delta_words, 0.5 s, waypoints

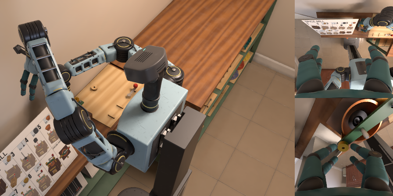R -239 1402 1065, 7 95 -30, 97 0 24, 31, tips 18 -24 131, 19 23 131, -19 23 131, -19 -23 131. L -275 989 891, 0 100 0, 51 0 86, 112, tips 19 66 131, 19 -66 131, -19 -66 131, -19 66 131. Base. Camera 1572, 7 76 65, 100 -9 0

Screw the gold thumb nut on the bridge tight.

R right 1 near 1 ccw 2 open 1t500500500i500500500m500499500r500500500 L right 0 tipaway 0 B500500500
